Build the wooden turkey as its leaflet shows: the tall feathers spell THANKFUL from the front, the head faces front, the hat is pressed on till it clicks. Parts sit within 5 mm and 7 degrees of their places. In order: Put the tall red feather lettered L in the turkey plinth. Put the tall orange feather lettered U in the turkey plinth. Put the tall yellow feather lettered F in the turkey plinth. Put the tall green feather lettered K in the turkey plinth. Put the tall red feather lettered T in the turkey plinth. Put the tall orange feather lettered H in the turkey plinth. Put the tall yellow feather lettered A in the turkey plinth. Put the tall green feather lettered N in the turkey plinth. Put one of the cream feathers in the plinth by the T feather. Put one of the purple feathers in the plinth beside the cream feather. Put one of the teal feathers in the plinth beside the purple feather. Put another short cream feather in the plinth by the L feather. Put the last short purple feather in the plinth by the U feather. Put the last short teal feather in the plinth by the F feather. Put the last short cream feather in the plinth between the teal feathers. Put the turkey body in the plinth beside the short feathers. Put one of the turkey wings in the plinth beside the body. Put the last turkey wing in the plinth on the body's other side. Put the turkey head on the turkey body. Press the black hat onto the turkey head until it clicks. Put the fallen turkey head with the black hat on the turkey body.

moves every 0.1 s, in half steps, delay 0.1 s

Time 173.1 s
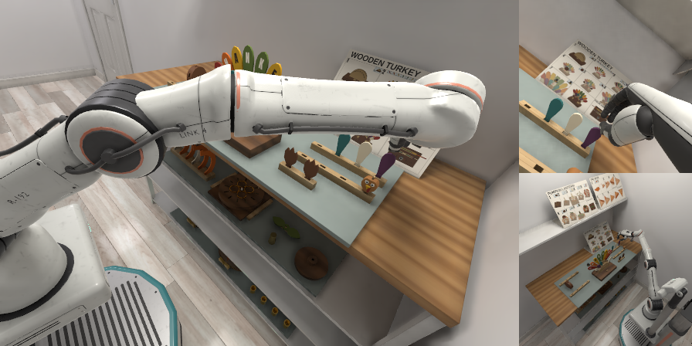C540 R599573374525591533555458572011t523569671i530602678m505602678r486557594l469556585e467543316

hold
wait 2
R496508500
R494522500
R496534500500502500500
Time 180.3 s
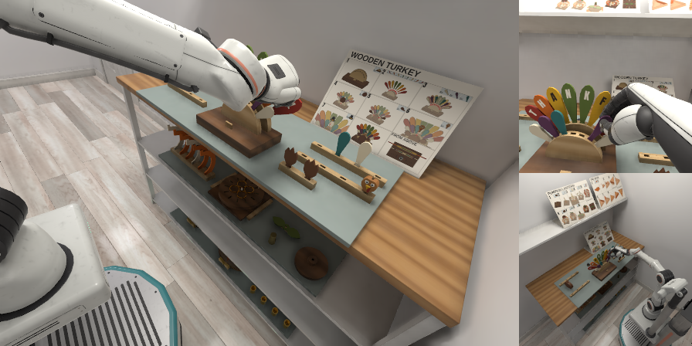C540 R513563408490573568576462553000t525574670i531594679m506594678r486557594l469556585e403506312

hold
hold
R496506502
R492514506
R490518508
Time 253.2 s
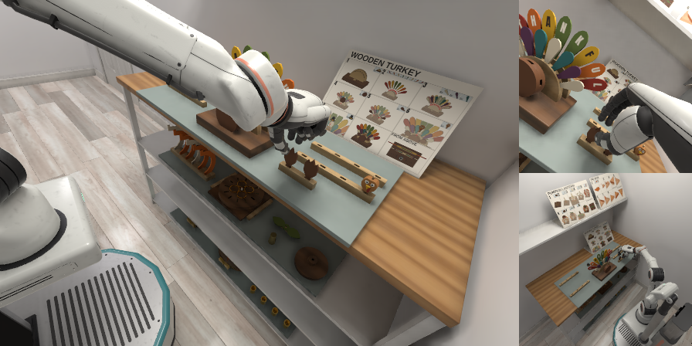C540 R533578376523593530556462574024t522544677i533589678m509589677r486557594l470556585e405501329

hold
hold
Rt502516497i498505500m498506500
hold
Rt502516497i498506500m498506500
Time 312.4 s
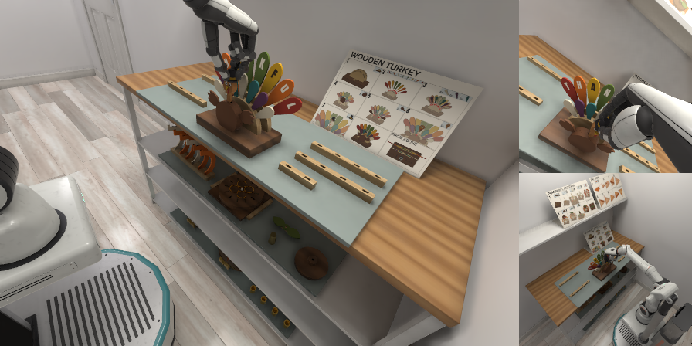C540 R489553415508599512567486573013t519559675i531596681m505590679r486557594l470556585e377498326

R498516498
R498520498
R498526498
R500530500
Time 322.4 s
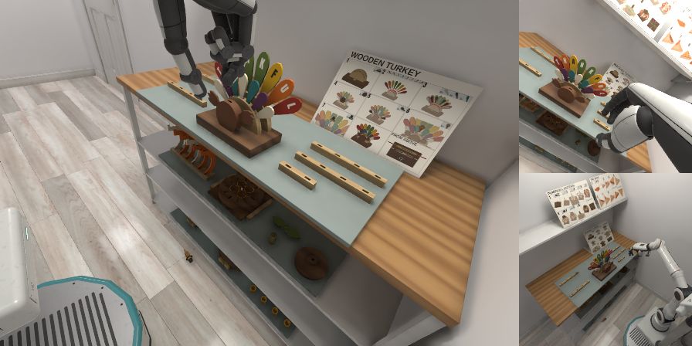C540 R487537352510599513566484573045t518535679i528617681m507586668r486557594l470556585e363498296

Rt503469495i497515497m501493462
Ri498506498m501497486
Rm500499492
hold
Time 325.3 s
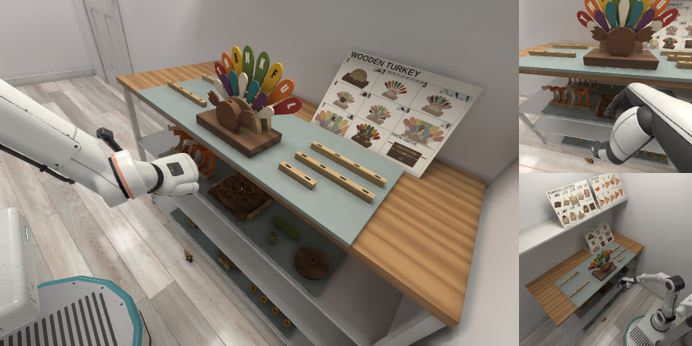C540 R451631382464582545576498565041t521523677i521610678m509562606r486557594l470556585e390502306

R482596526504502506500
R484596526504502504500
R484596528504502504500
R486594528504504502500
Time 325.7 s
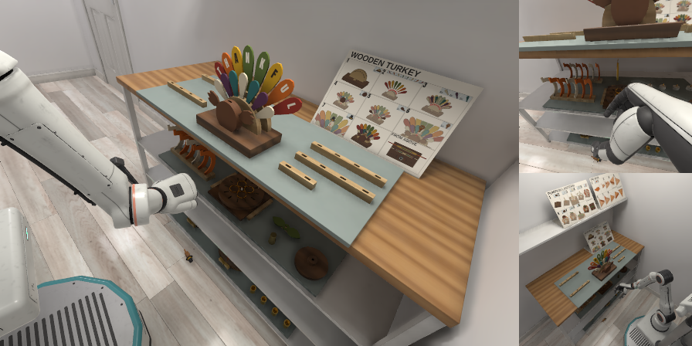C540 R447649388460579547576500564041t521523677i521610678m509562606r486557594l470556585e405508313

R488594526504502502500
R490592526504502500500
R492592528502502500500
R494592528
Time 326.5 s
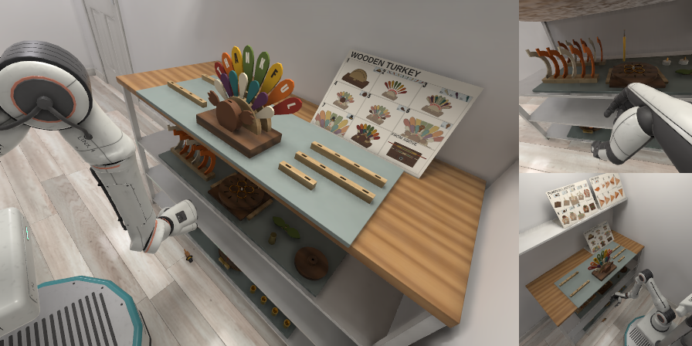C540 R442691400458576549577501564041t521523677i521610678m509562606r486557594l470556585e432540335

R496590530
R496590528
R496588528
R496582526
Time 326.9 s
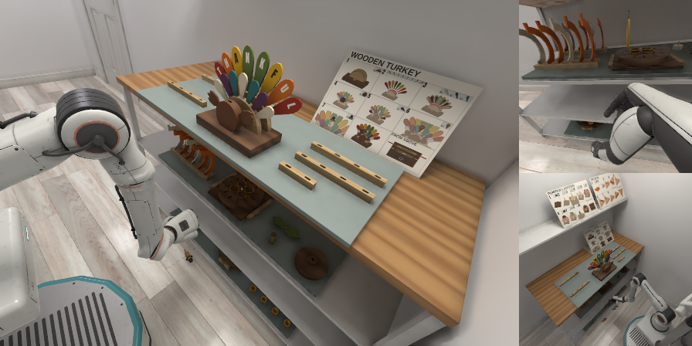C540 R441711406458576549577501564041t521523677i521610678m509562606r486557594l470556585e437560344

R498574524
R498558520
R500538514
R502520508
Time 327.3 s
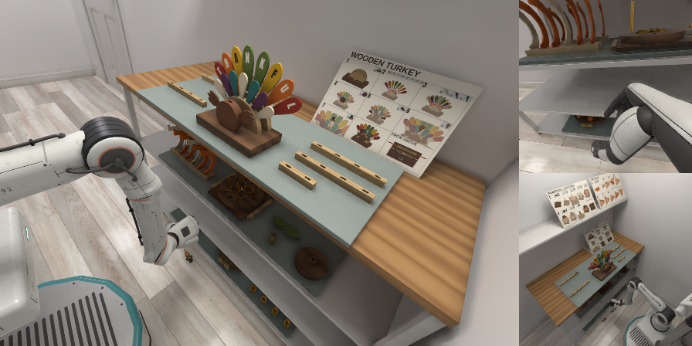C540 R440726410459576550577500564041t521523677i521610678m509562606r486557594l470556585e437576349

hold
hold
hold
hold
hold
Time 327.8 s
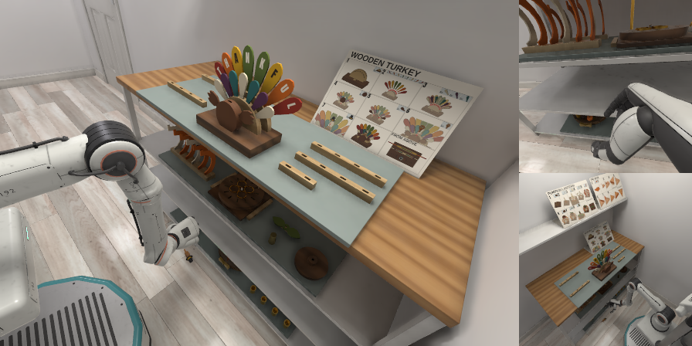C540 R441728411460577550577500563041t521523677i521610678m509562606r486557594l470556585e437579350

R498502500
R498510498e500512500
R500520498e500522500
R500528500e500530500
R500536500e500538500
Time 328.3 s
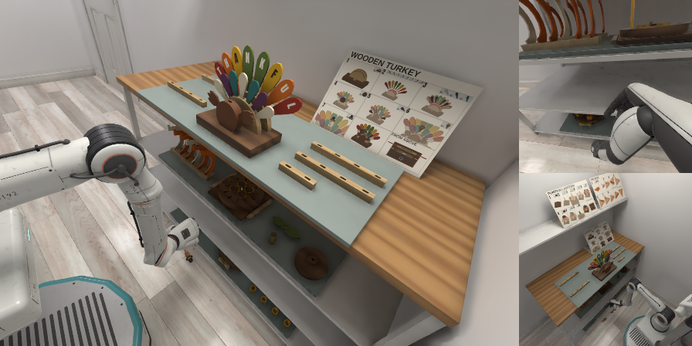C540 R441731411460577550578500563041t521523677i521610678m509562606r486557594l470556585e437583350

R500544498e500546500
R500550498e500552500
R500546500e500548500
R500544500e500546500
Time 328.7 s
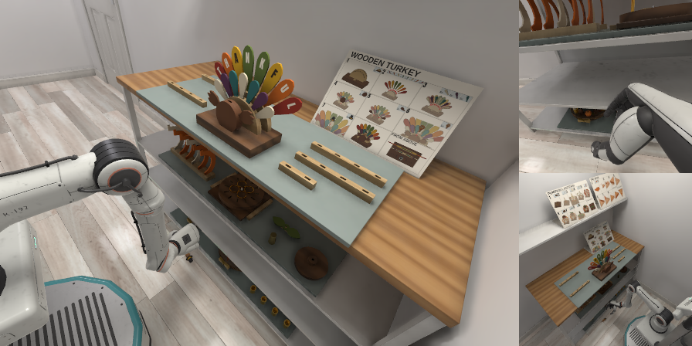C540 R440740411460577550577500563041t521523677i521610678m509562606r486557594l470556585e437591350

R500544500e500546500
R500542500e500544500
R500542500e500542500
R500542500e500544500
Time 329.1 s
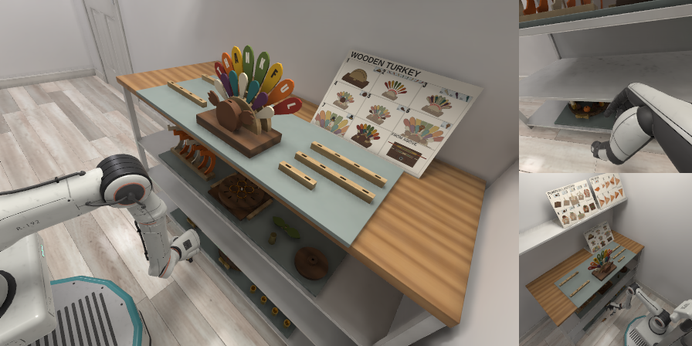C540 R440751411460577550577500563041t521523677i521610678m509562606r486557594l470556585e437602350

R500542498e500544500
R500540498e500542500
R500536500e500538500
R500536500e500536500
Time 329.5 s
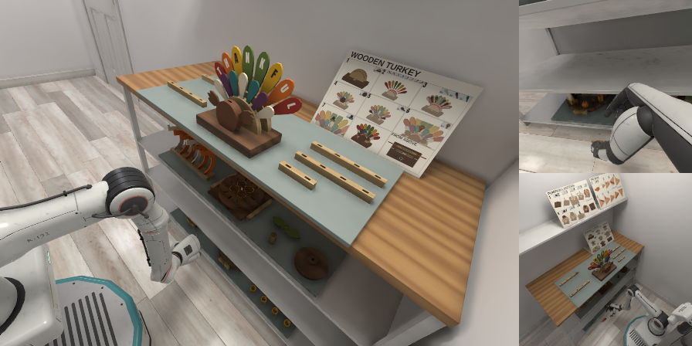C540 R441760411460577550577500563041t521523677i521610678m509562606r486557594l470556585e437611350

R498536500e500536500
R498534498e500536500
R500536498e500536500
R500536500e500536500
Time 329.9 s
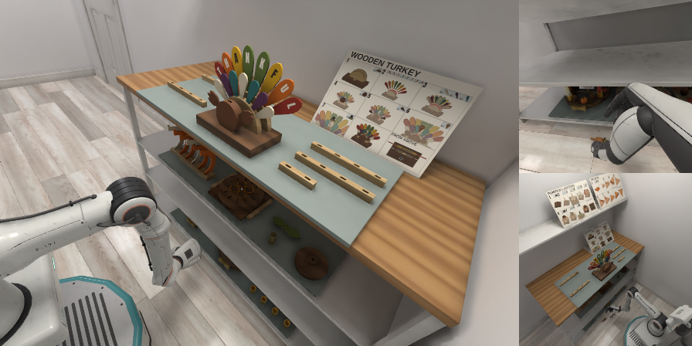C540 R440768411460577550577500563041t521523677i521610678m509562606r486557594l470556585e437619350

R500534500e500536500
R500532500e500534500
R500532500e500534500
R500532500e500534500
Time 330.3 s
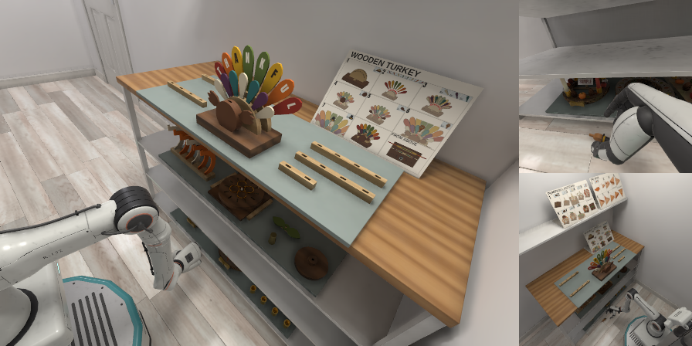C540 R441776411460577550577500563041t521523677i521610678m509562606r486557594l470556585e437627350

R500530498e500532500
R500528498e500530500
R500530500e500532500
R498530500e500532500
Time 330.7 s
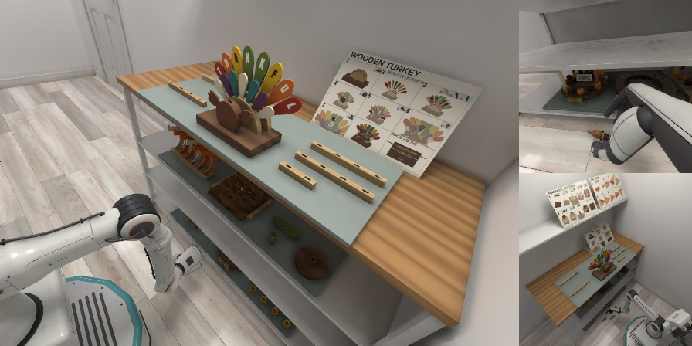C540 R441783411460577550577500563041t521523677i521610678m509562606r486557594l470556585e437634350

R498532500e500532500
R500530500e500530500
R500528500e500530500
R500526500e498526500
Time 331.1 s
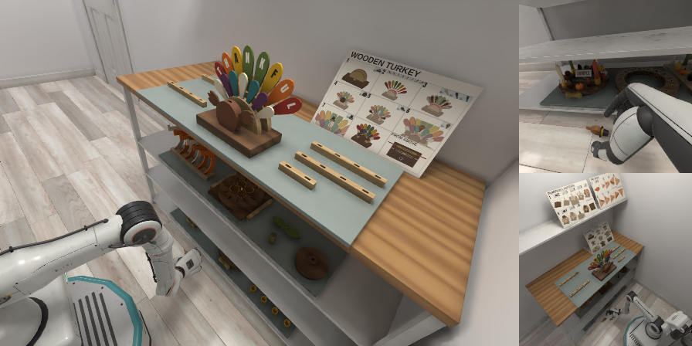C540 R440790411460577550577500563041t521523677i521610678m509562606r486557594l470556585e437641350

R500522500e500524498
R500514500
R502504500e500506500
hold
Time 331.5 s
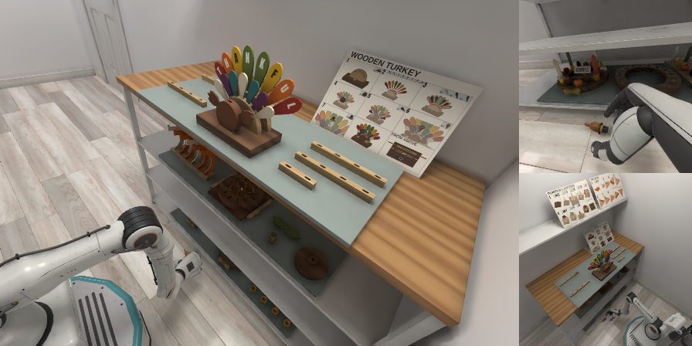C540 R440795411460577550578500563041t521523677i521610678m509562606r486557594l470556585e437646350

hold
hold
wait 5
R496510514
R492524532
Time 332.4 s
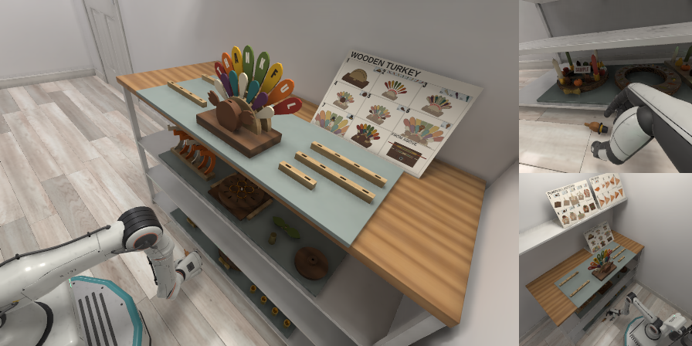C540 R441796411460577550578500563041t521523677i521610678m509562606r486557594l470556585e436647351

R488534542
R488536548500502500500
R488538548
R490538542
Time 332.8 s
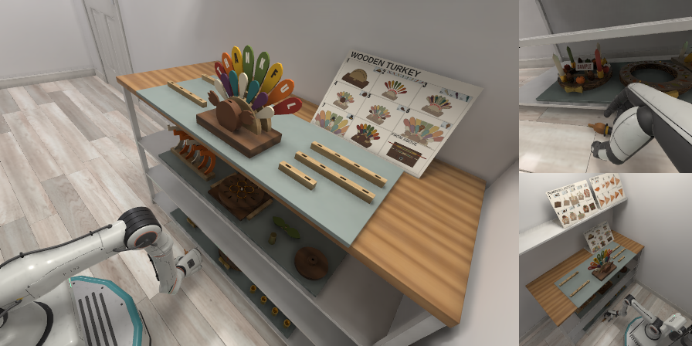C540 R438802420459576550577500563041t521523677i521610678m509562606r486557594l470556585e433654356

R494538524
R498536510
R500532500
R498528498
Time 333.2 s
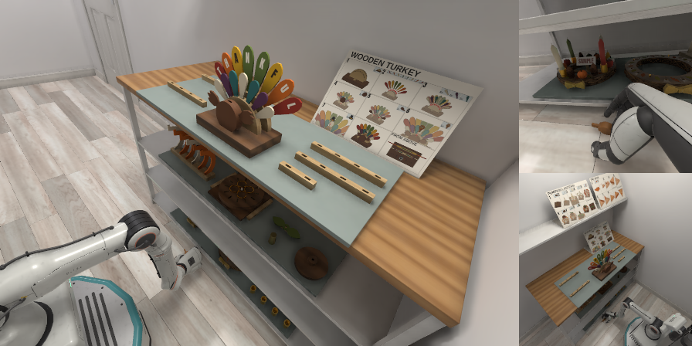C540 R437812426459576550578500563041t521523677i521610678m509562606r486557594l470556585e429665359

R494514494
R488498490
R486488488
R486488488
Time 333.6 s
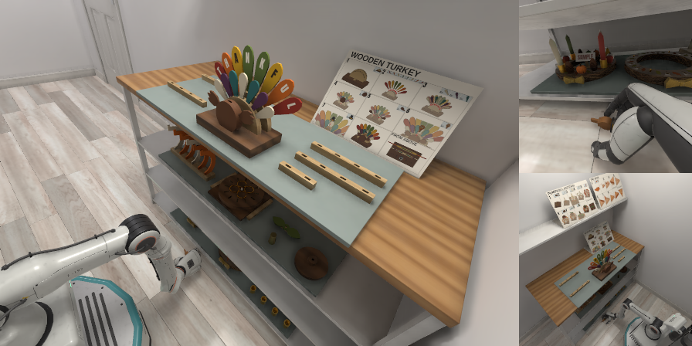C540 R436814425460576550578500563041t521523677i521610678m509562606r486557594l470556585e429666359

R484490488
R484492488
R484492488
R484492486
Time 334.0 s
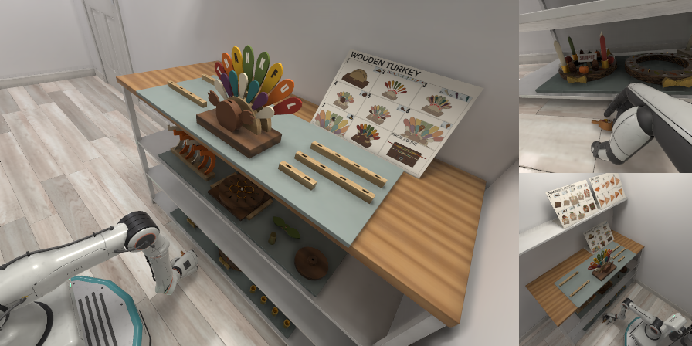C540 R432812422460577550578500563041t521523677i521610678m509562606r486557594l470556585e428663360

R486488488
R488480492
R492470496
R502462496
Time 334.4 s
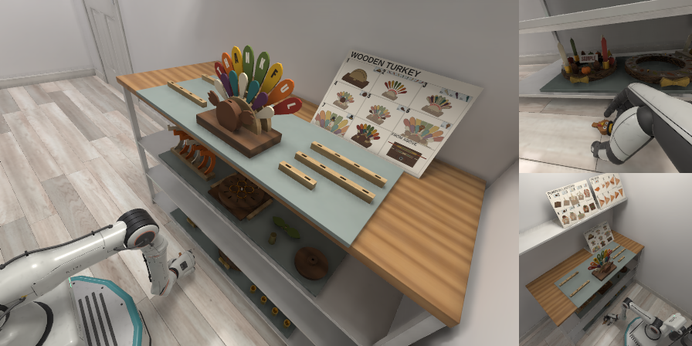C540 R429809419460577550578500562041t521523677i521610678m509562606r486557594l470556585e428659360

R524472490
R546488482
R558498476
R558500474
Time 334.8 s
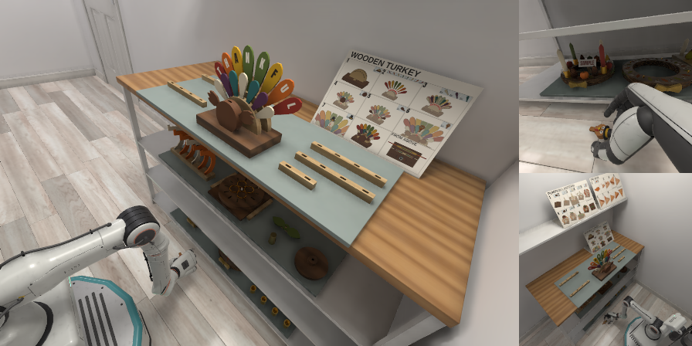C540 R436805417460577550578500563041t521523677i521610678m509562606r486557594l470556585e434656355

R550502478
R538502482
R522500490
hold
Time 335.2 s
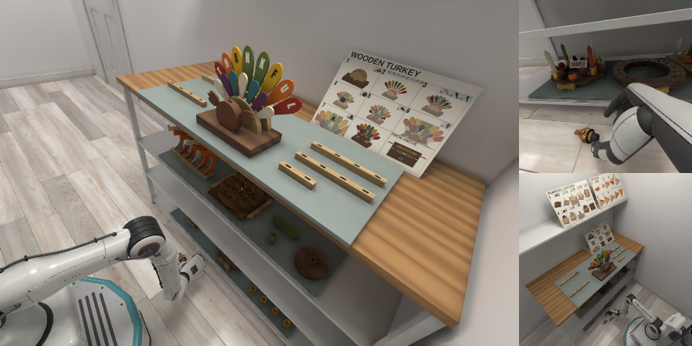C540 R445805413459576550578500563041t521523677i521610678m509562606r486557594l470556585e438657349

hold
hold
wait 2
R500498502
hold
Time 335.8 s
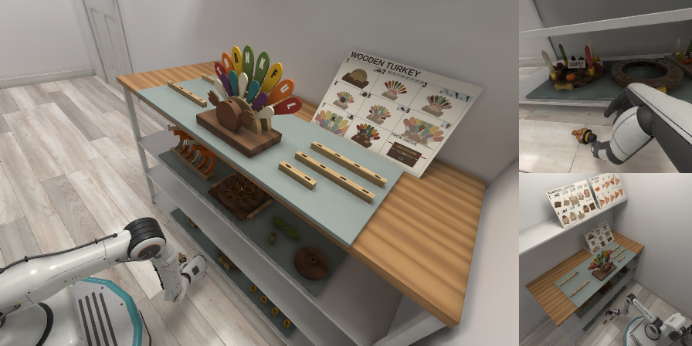C540 R446805412460577550578500563041t521523677i521610678m509562606r486557594l470556585e438657349

hold
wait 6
R488506508500504502500t500505500i500495500
R478516516502508502500t500509499i501492499m500500498r500500499l501500499
R470522520502510500500t500503500i500497500m500500499r500501500l501500500
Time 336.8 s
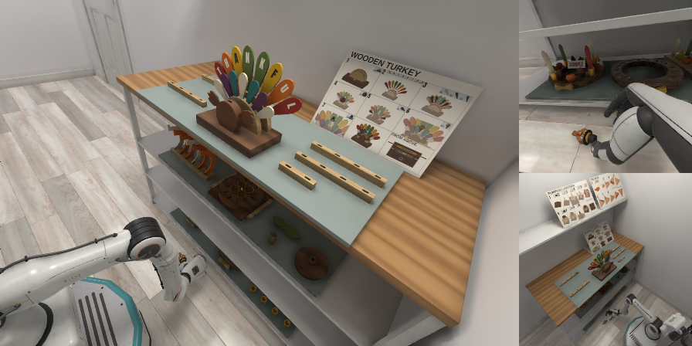C540 R444806414460576551579501561038t522525677i521608678m509562606r486557594l470556585e436659351

R470520522504510500500t500506499i500494499r500500499
R468522522502510502500t500498500i500501500m500500501r500500501
R474522522502508502500i500501500
R480522518t500497501
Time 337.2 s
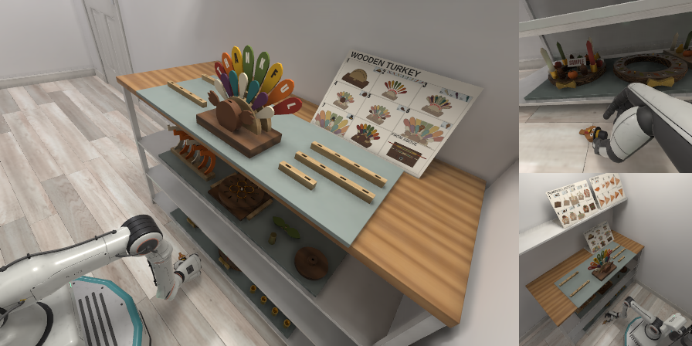C540 R439811418463575555583500556030t521531676i522603678m509562604r486557593l470556584e432663356

R486520514502502500500
R490518512
R492516512500502498500
R492516512
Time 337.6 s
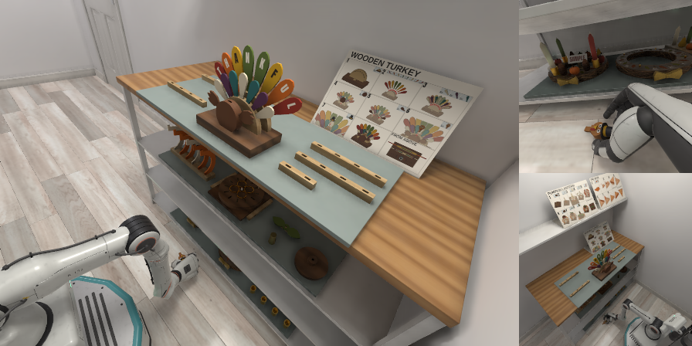C540 R435816422463574556584500555035t521527677i522605678m509562605r486557594l470556585e428668359

R492514510
R496508506
hold
hold
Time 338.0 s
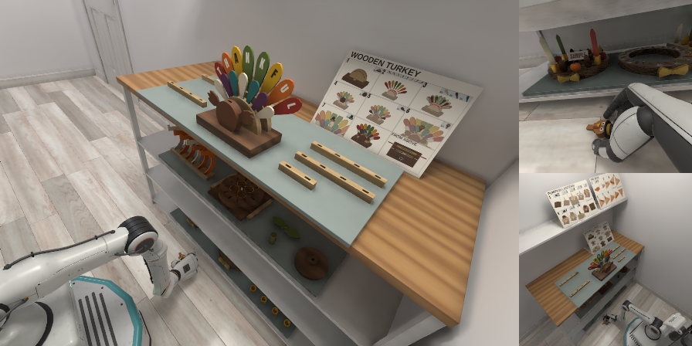C540 R434819424464574556584500554035t521528677i522605678m509562605r486557594l470556585e426671360

R500498500
Rm500500501
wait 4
Rt500503500i500498500
Rt500509500i500493500
Rt500513500i500489500
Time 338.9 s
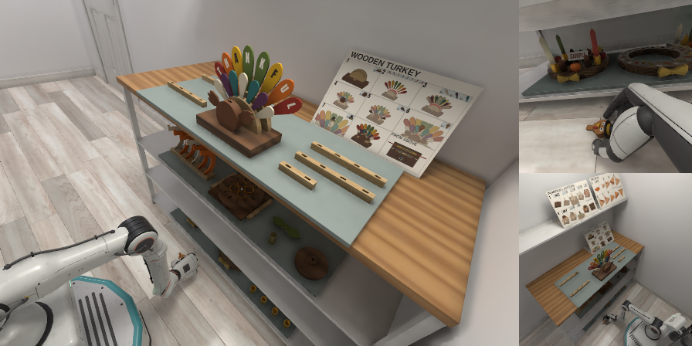C540 R434819424464575556584500554034t521528677i522605678m509562605r486557594l470556585e426671361

Rt500512500i500488500
Rt500501500i500498500r500500499
Rt500505498i500495498m500500498r500500498l500500498
Rt501511497i501490497m500499495r500500496l500500496
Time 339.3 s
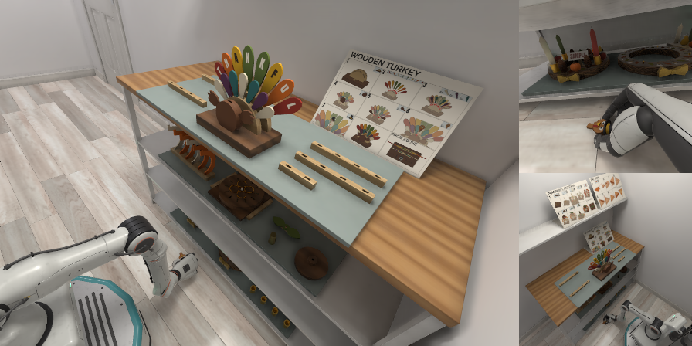C540 R434819424464575556584500554019t521538677i522596678m509562606r486557594l470556585e426671361

Rt501515496i501487497r500500496l501500496
Rm500500495r500500496l501501496
Ri501487497m500500495r500500496l501501496
Rr500500496
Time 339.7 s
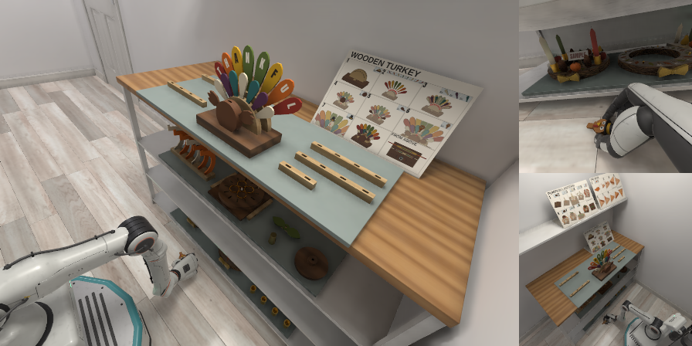C540 R434819424464575556584500554016t521540676i522595678m509561600r486557589l470556580e426671361

Rm500500496r500501496l500501497
Rm500500496r500501496l500501497
hold
R500490500m500500496r499501496l500501497
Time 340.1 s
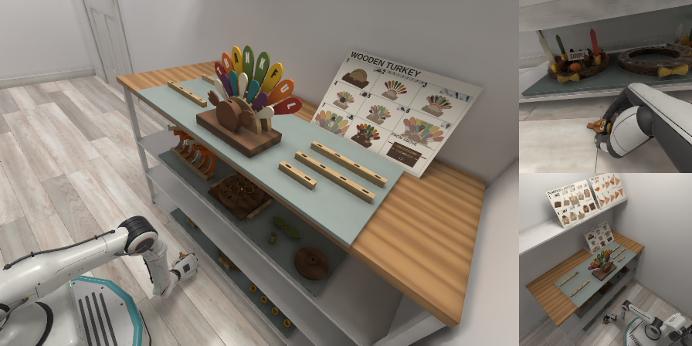C540 R434819424464574556584500554016t521540676i521595678m509561595r486557584l470558576e426671361

R500482500
R500476498m500501497r499502498l500501498
R496476494
R496468490m500502498r500502499l500501499
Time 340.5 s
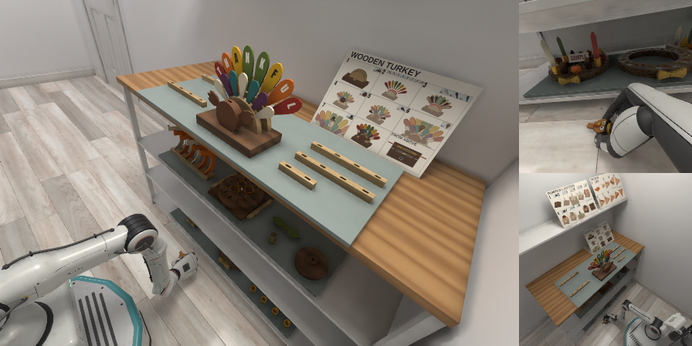C540 R434816423464575556584500554017t521540676i521595678m509562591r486558581l469559573e426668361

R494462486
R494460488r500502499
R494468488
R498480492
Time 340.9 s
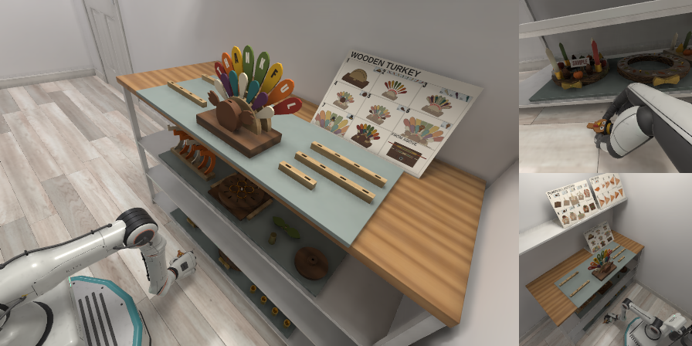C540 R433808421465575556584500554017t521540676i521595678m509563589r486561580l469560572e427659361

hold
hold
hold
R500498500
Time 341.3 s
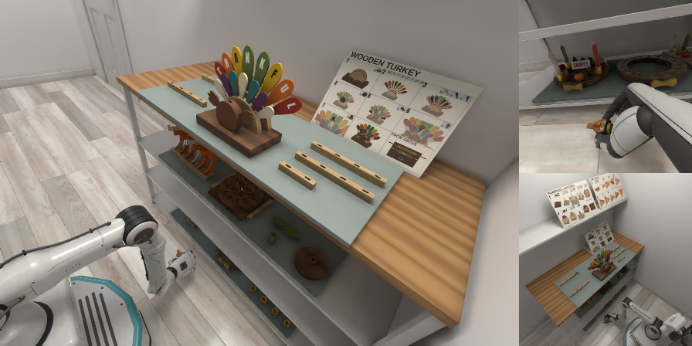C540 R432806420464575556584500554017t521540676i521595678m509563589r486561580l469560572e428658361

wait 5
R500494500
R500486500e500488500
R500476500e500478500
R500466500e500468500
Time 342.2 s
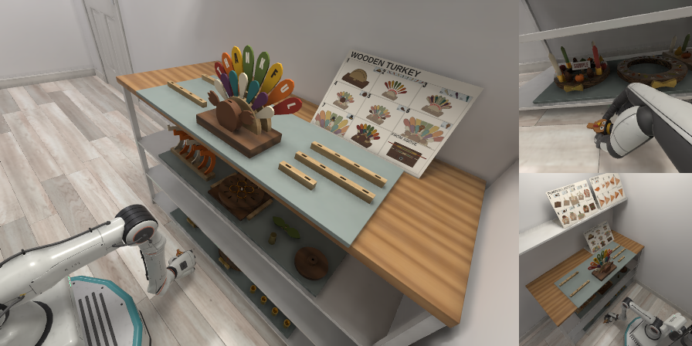C540 R432804420464574556584500554017t521540676i521595678m509563589r486561580l469560572e428657361

R500458500e500460500
R500450500e500452500
R500442500e500444500
R500446500e500446500
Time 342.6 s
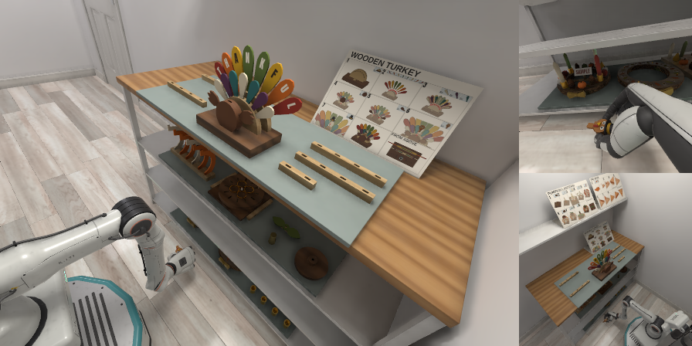C540 R432795420464575556584500554017t521540676i521595678m509563589r486561580l469560572e428649361

R500450500e500452500
R498452498e502454498
R500452500e502454498
R500454500t500513497i503486497e502456498
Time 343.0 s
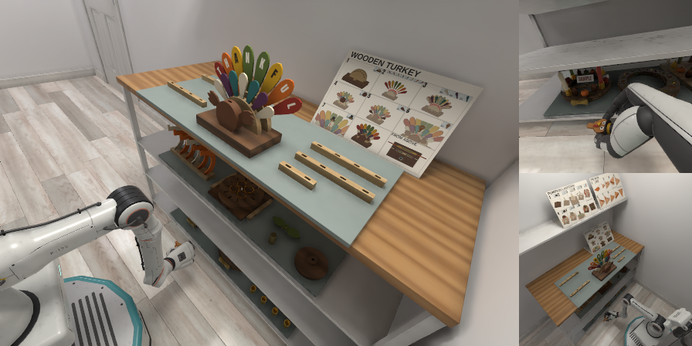C540 R432784420464575556584500554017t521540676i521595678m509563589r486561580l469560572e428637361

R500454500e500456500
R500456500e500458500
R500458500e502460498
R500454498e502458498
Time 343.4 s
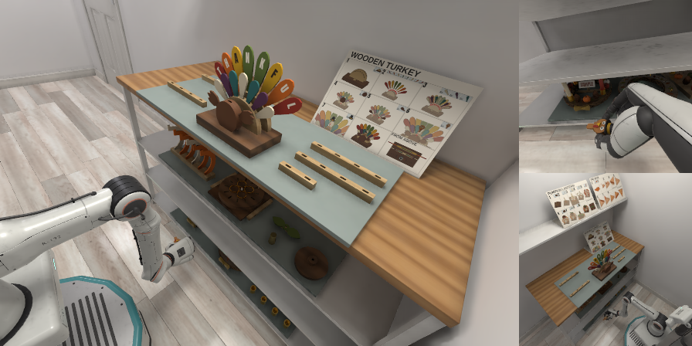C540 R432774420464575556584500554017t520540676i522595678m509563589r486561580l469560572e428627361

R500452498e502456498
R500454500e500456500
R498456500e500458500
R500456500e500458500
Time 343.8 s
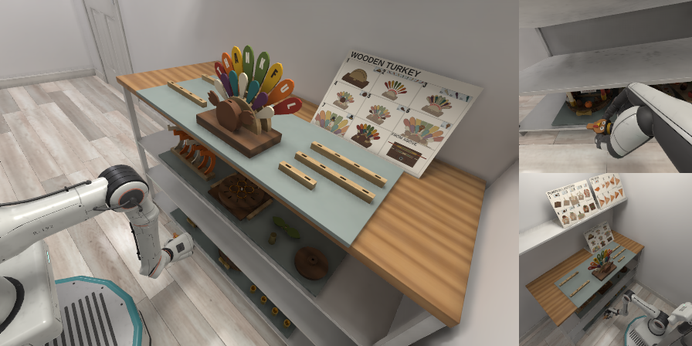C540 R432763420464575556584500554017t520540676i522595678m509563589r486561580l469560572e428615361

R500460500e502462498
R500456500e502458498
R500454498e500456500
R500456498t502513497e500458500
